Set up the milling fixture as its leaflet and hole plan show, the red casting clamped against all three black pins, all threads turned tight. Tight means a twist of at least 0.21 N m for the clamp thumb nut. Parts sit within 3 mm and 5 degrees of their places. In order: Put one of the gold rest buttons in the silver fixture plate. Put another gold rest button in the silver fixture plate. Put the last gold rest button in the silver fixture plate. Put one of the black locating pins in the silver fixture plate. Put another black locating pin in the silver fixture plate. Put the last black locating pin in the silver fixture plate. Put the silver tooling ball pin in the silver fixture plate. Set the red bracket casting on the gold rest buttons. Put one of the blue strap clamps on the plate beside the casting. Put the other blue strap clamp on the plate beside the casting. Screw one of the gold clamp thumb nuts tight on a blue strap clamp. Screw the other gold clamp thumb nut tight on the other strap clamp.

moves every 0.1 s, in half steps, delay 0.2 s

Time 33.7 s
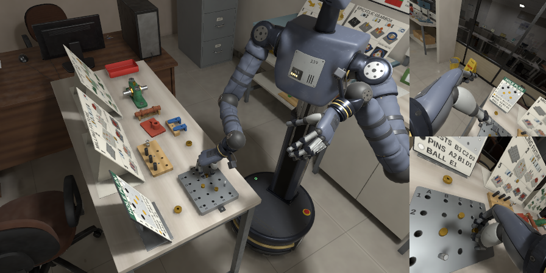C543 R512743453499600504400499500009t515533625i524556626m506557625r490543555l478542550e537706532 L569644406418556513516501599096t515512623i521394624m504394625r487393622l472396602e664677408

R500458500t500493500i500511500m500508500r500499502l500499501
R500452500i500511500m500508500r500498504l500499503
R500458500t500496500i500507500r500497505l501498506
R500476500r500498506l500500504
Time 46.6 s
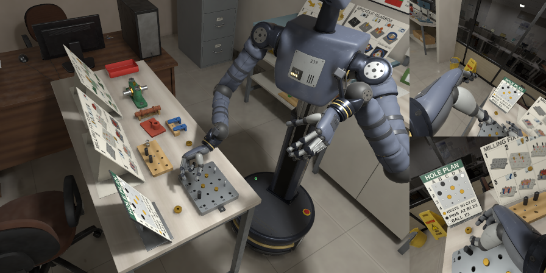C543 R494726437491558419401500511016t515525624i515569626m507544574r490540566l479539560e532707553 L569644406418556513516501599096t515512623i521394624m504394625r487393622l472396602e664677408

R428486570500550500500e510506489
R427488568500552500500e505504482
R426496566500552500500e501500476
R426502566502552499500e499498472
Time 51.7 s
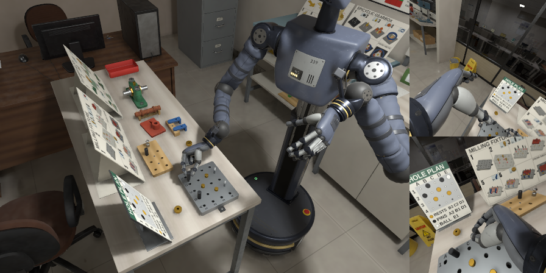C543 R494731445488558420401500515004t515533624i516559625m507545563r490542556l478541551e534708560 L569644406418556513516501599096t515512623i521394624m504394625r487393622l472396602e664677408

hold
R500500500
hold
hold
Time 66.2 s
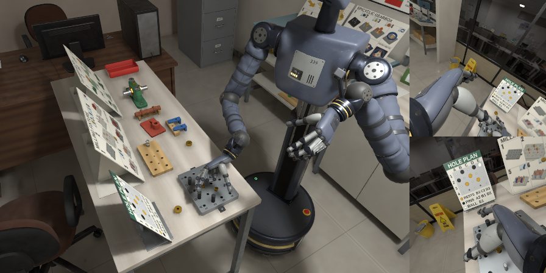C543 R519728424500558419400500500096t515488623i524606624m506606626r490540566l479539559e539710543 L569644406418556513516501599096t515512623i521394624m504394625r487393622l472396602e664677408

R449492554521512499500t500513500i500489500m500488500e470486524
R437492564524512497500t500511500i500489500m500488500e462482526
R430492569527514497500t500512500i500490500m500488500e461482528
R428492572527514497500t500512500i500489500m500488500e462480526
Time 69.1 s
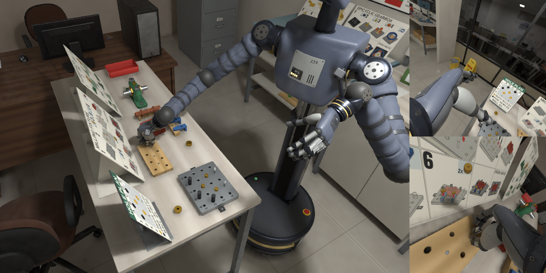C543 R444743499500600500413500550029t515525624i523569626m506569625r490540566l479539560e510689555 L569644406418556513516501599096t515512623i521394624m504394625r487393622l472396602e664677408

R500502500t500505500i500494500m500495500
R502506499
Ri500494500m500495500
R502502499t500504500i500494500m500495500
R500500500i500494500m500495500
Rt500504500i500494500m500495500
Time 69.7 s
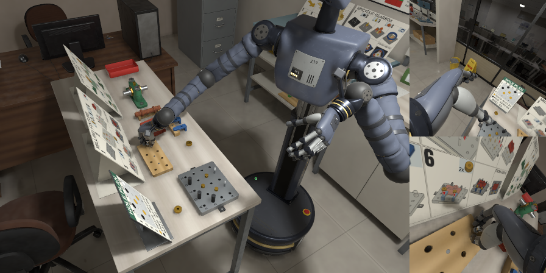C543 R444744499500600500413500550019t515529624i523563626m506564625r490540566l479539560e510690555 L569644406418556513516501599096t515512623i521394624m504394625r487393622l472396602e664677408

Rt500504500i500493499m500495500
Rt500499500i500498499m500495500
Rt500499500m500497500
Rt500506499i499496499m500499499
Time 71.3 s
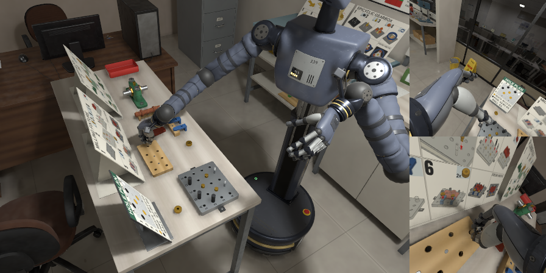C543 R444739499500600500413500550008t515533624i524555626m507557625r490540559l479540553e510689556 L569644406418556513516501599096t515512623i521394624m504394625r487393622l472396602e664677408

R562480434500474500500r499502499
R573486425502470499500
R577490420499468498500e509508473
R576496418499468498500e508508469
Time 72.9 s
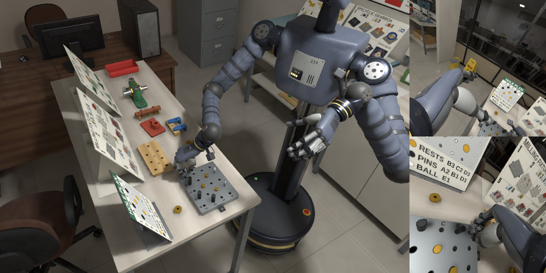C543 R490737452500600500401500487008t515533624i524555626m507557625r490542557l478541553e519695537 L569644406418556513516501599096t515512623i521394624m504394625r487393622l472396602e664677408

hold
Rt502508498
hold
hold
R498502501
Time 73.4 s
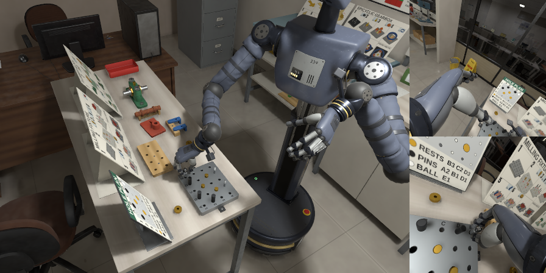C543 R490737452500600499401500487008t515533624i524555626m507557625r490542557l478541553e519695537 L569644406418556513516501599096t515512623i521394624m504394625r487393622l472396602e664677408

R498506501
R499508503
R501510502
R500510500
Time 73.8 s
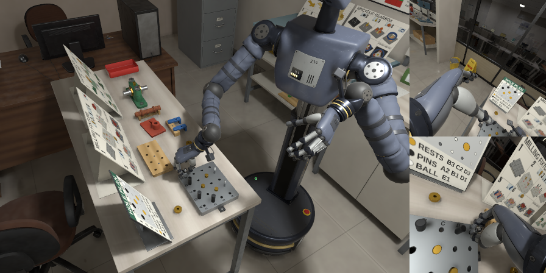C543 R490738452500600499401500487008t516533624i524555626m507557625r490542557l478541553e519695537 L569644406418556513516501599096t515512623i521394624m504394625r487393622l472396602e664677408

R500512500
R500512500
R500510500
R500510500
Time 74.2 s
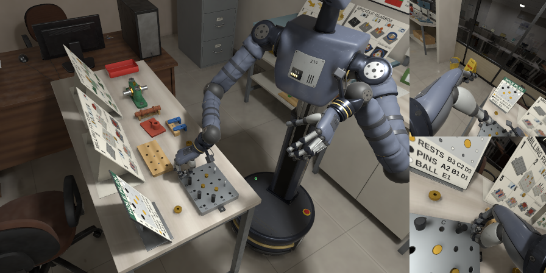C543 R490741452500600500401500487008t516533624i524555626m507557625r490542557l478541553e519696537 L569644406418556513516501599096t515512623i521394624m504394625r487393622l472396602e664677408

hold
hold
hold
Rt501507499i499496499m500498499
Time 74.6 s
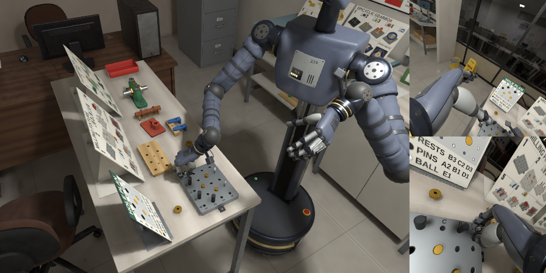C543 R490742452500600499401500487008t516533625i524555626m507557625r490542557l478541553e520696537 L569644406418556513516501599096t515512623i521394624m504394625r487393622l472396602e664677408

R500498500t500503500i500499500m500499500
Rt500499500i500501500m500501500
R500494500t500498500i500502500m500502500
R500480500t500497499i500503499m500503499
R500466500t500496500i500504500m500504500
R501462502t500492500i500512500m500510500r500498503l500499502
R501466502t500495500i499511500r500499504l500499504
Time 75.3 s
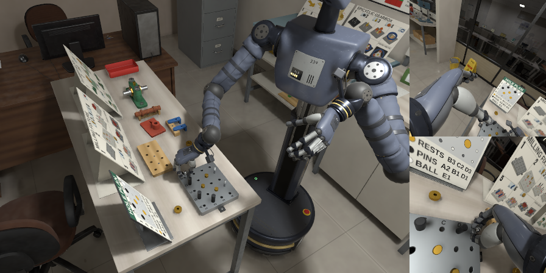C543 R490739452500600499401500487013t515530624i525558625m507560625r490542557l478541553e520696537 L569644406418556513516501599096t515512623i521394624m504394625r487393622l472396602e664677408

R500480500i499507500
Rr500500502l500500503
Rr500500502
Rr500500502l501500502
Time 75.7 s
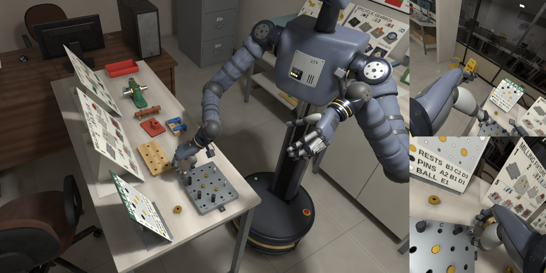C543 R490734452500600499401500487029t515524624i524569626m507569625r490541561l478540557e518695537 L569644406418556513516501599096t515512623i521394624m504394625r487393622l472396602e664677408

R498498501t500497500i500504499m500504500r500500502
R496498509499506498500t500488500i500512499m500512500r500500502
R491498520497514499500t500487500i500513500m500513500r500500502l500500501
R485498533493526500500e498502520
R480496546488536500500t500496500r500499501l500499501
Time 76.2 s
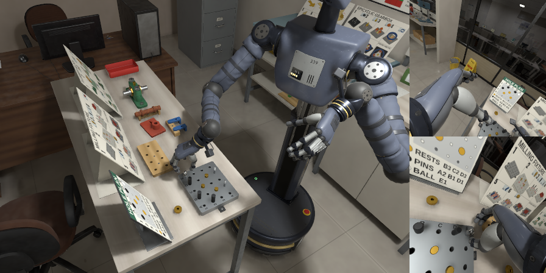C543 R489733453500600499400500490044t515518624i524576625m507576625r490541564l479540559e518695537 L569644406418556513516501599096t515512623i521394624m504394625r487393622l472396602e664677408

R476496556487544501500r500499501
R473496562487548501500
R472494563486550504500
R472496563487552506500
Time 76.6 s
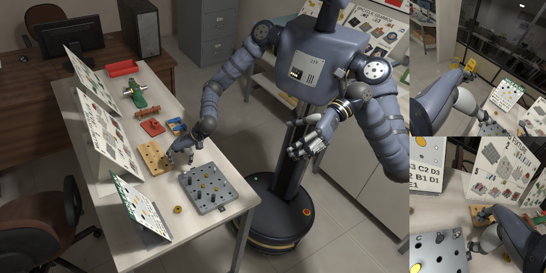C543 R484733464498599490402500519056t515511624i524582626m507583625r490540566l478539560e519696543 L569644406418556513516501599096t515512623i521394624m504394625r487393622l472396602e664677408

R473496562487552506500e507510526
R474496564488550508500
R474496564489550509500
R473498562490552511500
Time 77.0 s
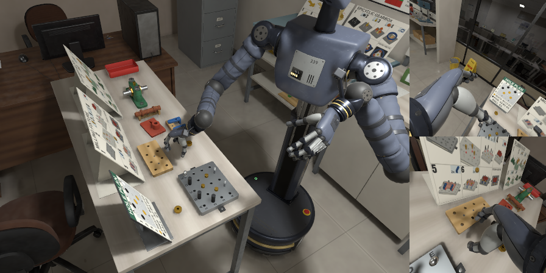C543 R478731477489598482416500555056t515511624i524582626m507583625r490540566l478539560e521699549 L569644406418556513516501599096t515512623i521394624m504394625r487393622l472396602e664677408

R474498559490552511500
R474498559493550512500
R473498558494550513500e523516495
R474498559495552515500e549530476
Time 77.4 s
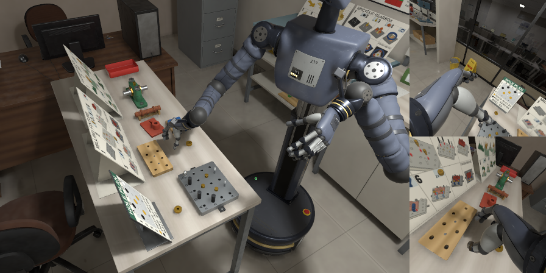C543 R471731491474595481444501583056t515511624i524582626m507583625r490540566l478539560e524702553 L569644406418556513516501599096t515512623i521394624m504394625r487393622l472396602e664677408

R474500559495552515500e558534461
R475500561497552514500e548524460
R474500559500550514500e532512461
R473502558501550516500e518504462
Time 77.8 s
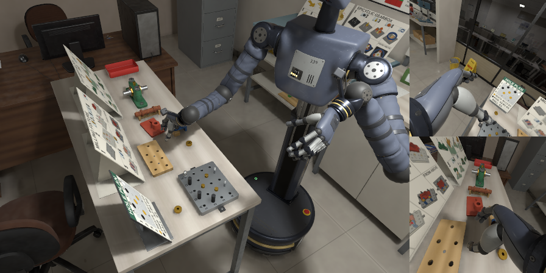C543 R464730504458590490479501598056t515511624i524582626m507583625r490540566l478539560e532707549 L569644406418556513516501599096t515512623i521394624m504394625r487393622l472396602e664677408

R470504557502552518500e506498461
R472504556504552517500e497490462
R473504555504550514500e487486465
R474506552506546513500e479482471
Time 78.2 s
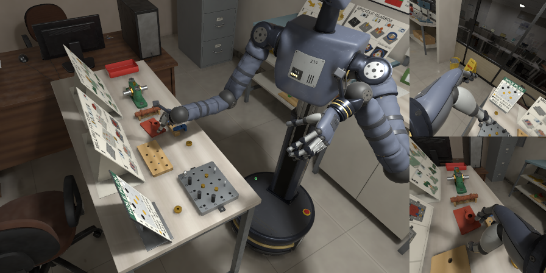C543 R458731518448585509518501598056t515511624i524582626m507583625r490540566l478539560e537708541 L569644406418556513516501599096t515512623i521394624m504394625r487393622l472396602e664677408

R475510547508542512500e473480477
R478512540506536510500
R484516531504528507500
R490518521503520505500
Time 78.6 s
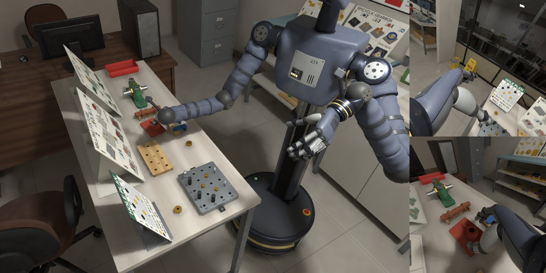C543 R452732530447579531550500587056t515511624i524582626m507583625r490540566l478539560e533705534 L569644406418556513516501599096t515512623i521394624m504394625r487393622l472396602e664677408

R495516510
R498512504
R500506500
R500502500
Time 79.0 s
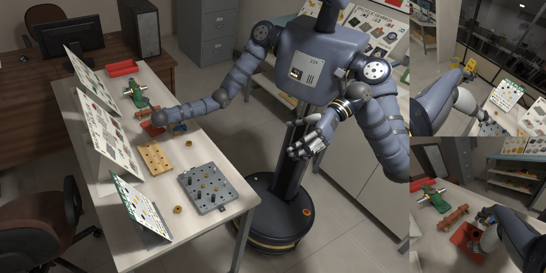C543 R450736534449577539560500580056t515511624i524582626m507583625r490540566l478539560e529701532 L569644406418556513516501599096t515512623i521394624m504394625r487393622l472396602e664677408

hold
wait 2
R500516500500502500500
R502534499
R502536499
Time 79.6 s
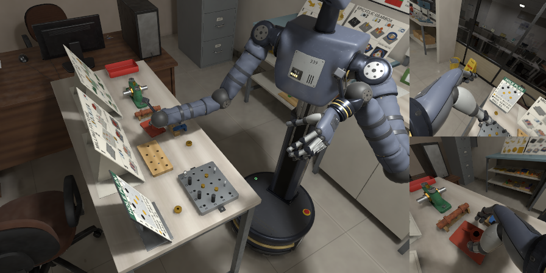C543 R450736534449577539560500580056t515511624i524582626m507583625r490540566l478539560e529701532 L569644406418556513516501599096t515512623i521394624m504394625r487393622l472396602e664677408

R500530500
R500516500
hold
R502500499
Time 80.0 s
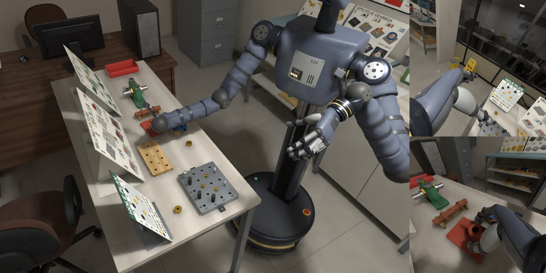C543 R450743534449577539561500580056t515511624i524582626m507583625r490540566l478539560e528701531 L569644406418556513516501599096t515512623i521394624m504394625r487393622l472396602e664677408

hold
Rt500505500i500496500m500496500
Ri500495500m500495500
Rt500505500i500495500m500495500
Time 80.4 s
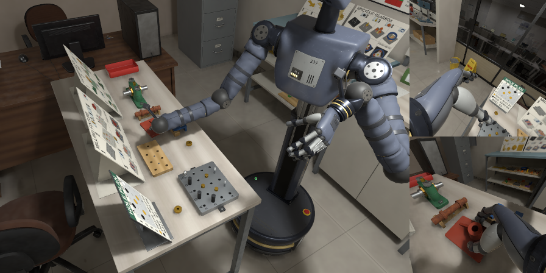C543 R450744534449577539561500580056t515511624i524582626m507583625r490540566l478539560e529701531 L569644406418556513516501599096t515512623i521394624m504394625r487393622l472396602e664677408

Rt500504500i500495500m500495500
Rt500504500i500494500m500495500
Rt500504500i500494500m500495500
Rt500504500i500494500m500495500
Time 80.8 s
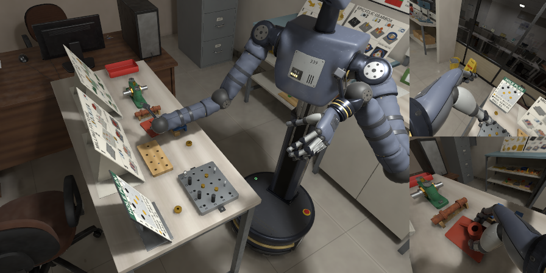C543 R450744534449577539561500580045t515517624i524577626m507577625r490540566l478539560e529701531 L569644406418556513516501599096t515512623i521394624m504394625r487393622l472396602e664677408

Rt500504500i500494500m500495500
Rt500504500i500499500m500495500
Rt500505499i499496499m500498499
Rt501519495i499490497m499492497r500500498l501501498
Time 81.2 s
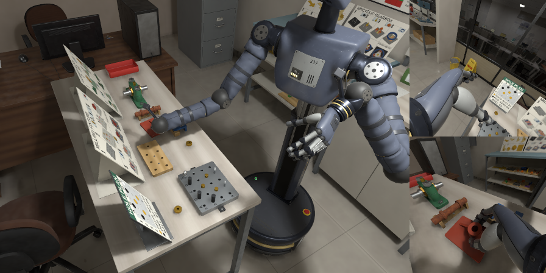C543 R450744534449577539561500580034t515521625i524570626m507570625r490540566l478539560e529701531 L569644406418556513516501599096t515512623i521394624m504394625r487393622l472396602e664677408

Rt503531490i498483495m499486494r500500497
Rt503534488i498481494m499484494l501501497
Rt503534488i497480494m500483494r500500497
Rr500500497l501500498
Rl500500498
Ri498481494m499484494r500500497l500500498
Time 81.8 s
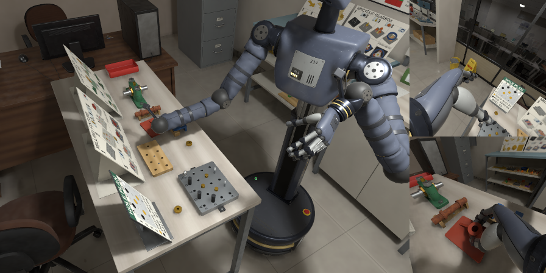C543 R450744534449577539561500580030t515523624i524569625m506569625r490540562l479540556e529701531 L569644406418556513516501599096t515512623i521394624m504394625r487393622l472396602e664677408

R500498500
R500488500t504535487r500501497l500501498
R500476500
R504456495500494500500
R510442489500486500500r500501498l500501498
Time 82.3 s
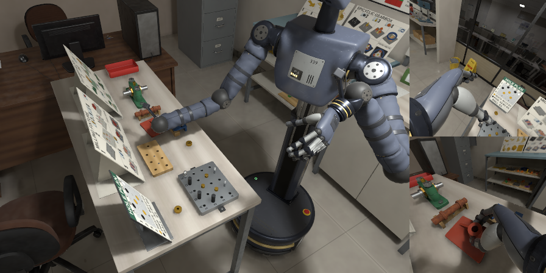C543 R450743534449577539561500580030t514523624i524568625m506569625r490541558l478540553e529701531 L568644406418556513516501599096t515512623i521394624m504394625r487393622l472396602e664677408

R520440475499474503500
R528446463501462502500
R536458456501456502500r500502499
R536468456501452502500
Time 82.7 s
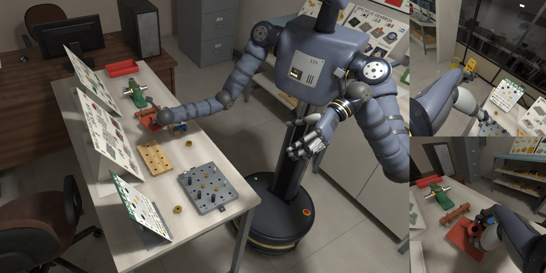C543 R453732529444577530548500588030t514523624i524568625m506569625r490542556l478542551e533704533 L568644406418556513516501599096t515512623i521394624m504394625r487393622l472396602e664677408

R535474454500452500500e536524538
R533478455500452500500e530518540
R533480455501452502500e529516538
R533482455501452502500e526514538
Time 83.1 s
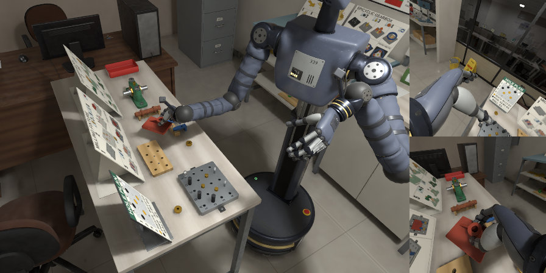C543 R460725518437577509514500599030t514523624i524568625m506569625r490543556l478542551e542711541 L568644406418556513517501599096t515512623i521394624m504394625r487393622l472396602e664677408

R533484455498452501500e522510538
R531486456498452501500e519508540
R531488456500452500500e516506540
R530490455500452500500t506535487e510504538
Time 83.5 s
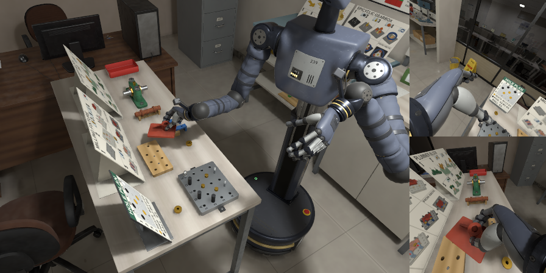C543 R467722508438577485477500597030t514523624i524568625m506569625r490543556l478542551e548714549 L568644406418556513516501599096t515512623i521394624m504394625r487393622l472396602e664677408

R530490455498452501500e507502541
R530490455498452501500e503500541
R530490455498452501500e500496540
R530492455500452500500e496494538
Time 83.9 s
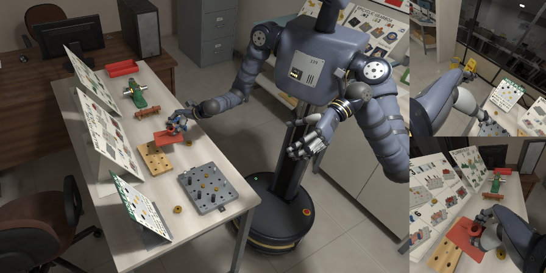C543 R474720497447577464443500582030t515523624i524568625m506569625r490543556l478542551e550715558 L568644406418556513516501599096t515512623i521394624m504394625r487393622l472396602e664677408

R529494456500452500500e490492537
R529494456498452501500e485490536
R529494453498452501500e479488535
R528496454498452501500
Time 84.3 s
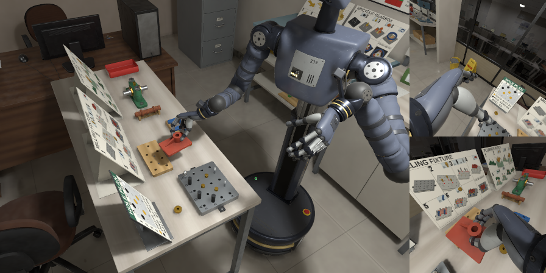C543 R481719486464577447418500557030t515523624i524568625m506568625r490543556l478542551e549713565 L569644406418556513516501599096t515512623i521394624m504394625r487393622l472396602e664677408

R528496454500452500500
R528496454500452500500
R526496452498450501500
R526498452497450499500e454476517
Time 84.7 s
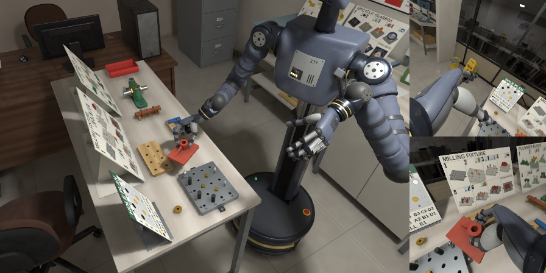C543 R489719475485577438403500523030t515523624i524568625m506568625r490543556l478542551e544711572 L568644406418556513516501599096t515512623i521394624m504394625r487393622l472396602e664677408

R525500451497452499500e450474511
R525500451500452500500e452472502
R527500449500452500500e452470495
R527502449497452499500e449470490
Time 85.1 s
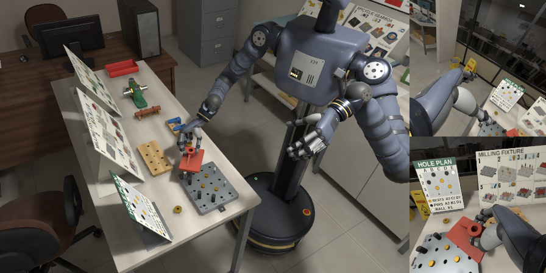C543 R496720464509577437401500486030t515523624i524568625m506568625r490543556l478542551e535706575 L568644406418556513516501599096t515512623i521394624m504394625r487393622l472396602e664677408

R524504452497454499500
R522506453499456498500
R520508457499460498500
R516510461500464500500
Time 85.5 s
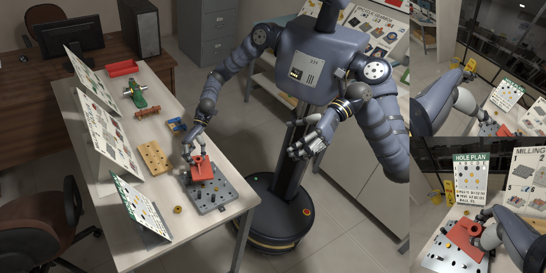C543 R503721453530577444412500452030t515523624i524568625m506568625r490543556l478542551e524700572 L569644406418556513516501599096t515512623i521394624m504394625r487393622l472396602e664677408

R514514470498472501500
R511520476497480499500
R506526487499488498500
R501526494
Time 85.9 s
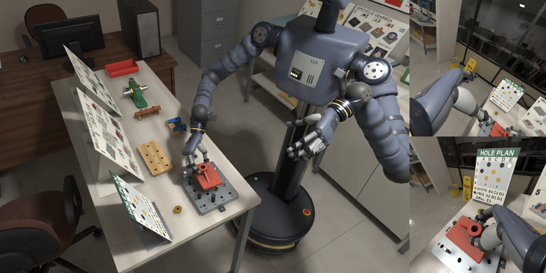C543 R507725446543577453427500432030t515523624i524568625m506568625r490543556l478542551e517695566 L568644406418556513516501599096t515512623i521394624m504394625r487393622l472396602e664677408

R500520500
R501512502
R499504503
hold
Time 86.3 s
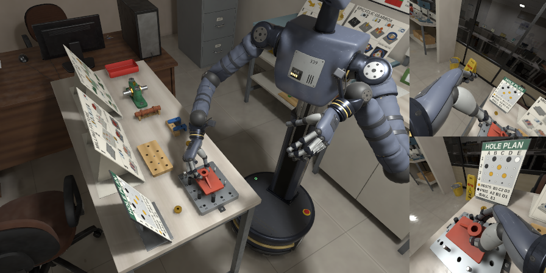C543 R508730445545577454429500429030t515523624i524568625m506568625r490543556l478542551e517696564 L568644406418556513516501599096t515512623i521394624m504394625r487393622l472396602e664677408

hold
hold
hold
hold
hold
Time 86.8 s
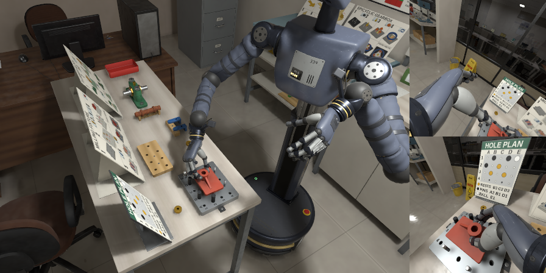C543 R508731445545577454429500430030t515523624i524568625m506568625r490543556l478542551e517696564 L569644406418556513516501599096t515512623i521394624m504394625r487393622l472396602e664677408

R501496502
Ri497481494m500485495
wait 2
R499502498498500497500
R496508498496500493500
R495510496494500494500
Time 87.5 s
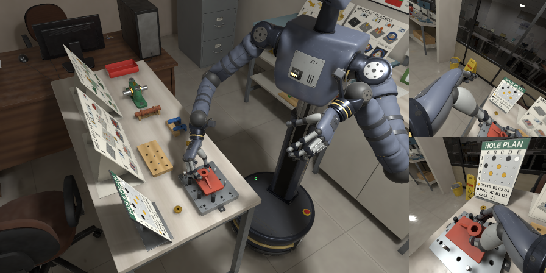C543 R508731445545577454429500430031t515523624i524568626m507569625r490543556l478542551e517696564 L569644406418556513516501599096t515512623i521394624m504394625r487393622l472396602e664677408

R495510496495500496500
R500508496498500497500
R500506496
R500502496499500498500
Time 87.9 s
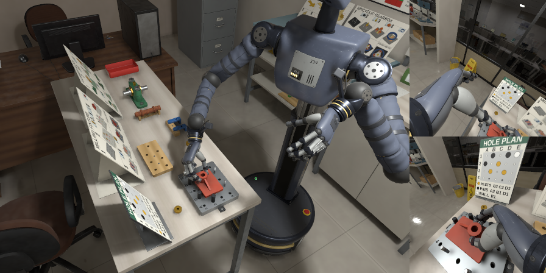C543 R507734444548573452429501429031t515523624i524568626m507569625r490543556l478542551e518696563 L568644406418556513516501599096t515512623i521394624m504394625r487393622l472396602e664677408

R498500494
R498498494
R500498496
R500498496
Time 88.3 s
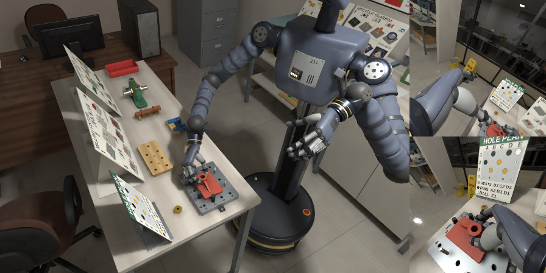C543 R507735442549573452429501429031t515523624i524568626m507569625r490543556l478542551e518697562 L569644406418556513516501599096t515512623i521394624m504394625r487393622l472396602e664677408

hold
R499496498
hold
hold
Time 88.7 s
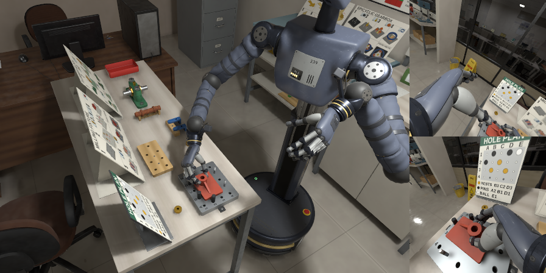C543 R507735442549573452429501429031t515523624i524568626m507568625r490543556l478542551e518697561 L569644406418556513516501599096t515512623i521394624m504394625r487393622l472396602e664677408

hold
R500500500t503519495i499490497m499492497
Rt499500500i500499500m500499500
Rt500499500i500502500m500501500
R500498500500500500500t500498500i500503500m501503500
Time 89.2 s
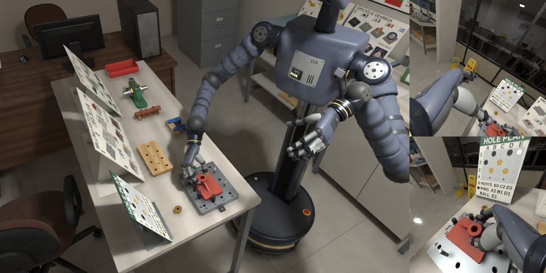C543 R507735442549573452429501429031t515522624i524568626m506568625r490543556l478542551e518697561 L569644406418556513516501599096t515512623i521394624m504394625r487393622l472396602e664677408

Rt501498500i500504500m500504500
Rt501494500i500508500m500508500r500499502l500499501
Rt501490499i500511499m500511500r500496504l500500503
Rt500493499i500509499m500509500r500499505l501498504
